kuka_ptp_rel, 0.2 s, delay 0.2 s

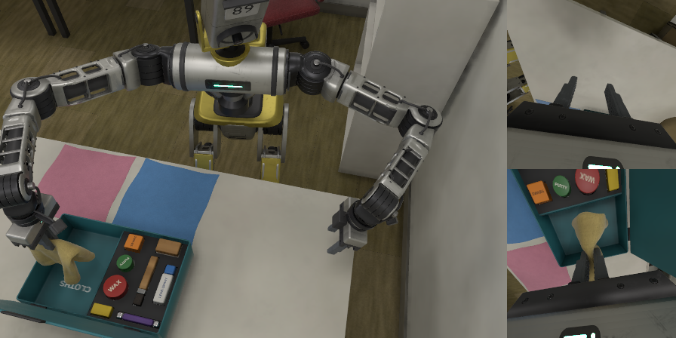R joints 105 53 -97 72 -84 95 -62, 526 -371 214, 5 0 -100, 99 -15 5, 10. L joints 71 68 -67 100 101 -87 -61, 430 291 133, -1 -34 -94, 100 -5 1, 52. Torso joints 328. Base. Camera 920 132 1132, -57 -5 -82, -8 100 0

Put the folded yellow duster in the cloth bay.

R: PTP_REL {A1 -1.57, A2 -2.59, A3 -0.09, A4 -4.77, A5 -0.22, A6 -1.26, A7 -2.21}
R: GRIP(7.1)
